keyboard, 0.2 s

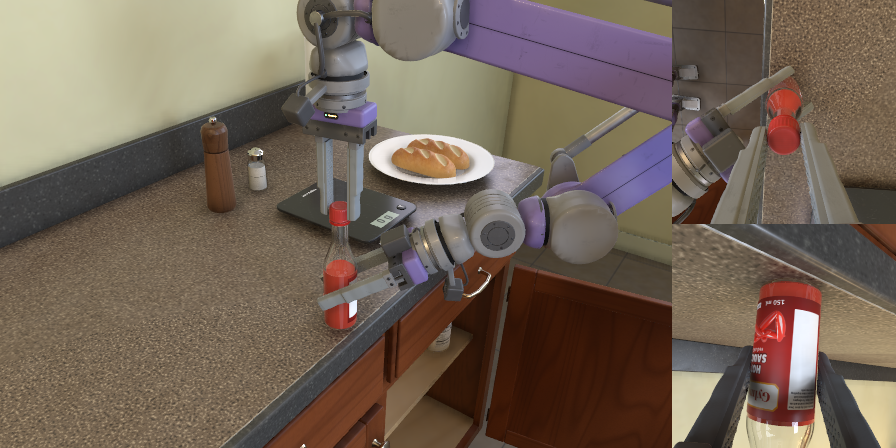R -11 490 681, -88 47 5, -6 0 -100, 46. L 4 361 680, 1 100 0, -88 1 47, 27. Camera 1455, 0 49 87, 100 0 0

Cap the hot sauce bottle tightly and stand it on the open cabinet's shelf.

R> x10 L> e20 x27
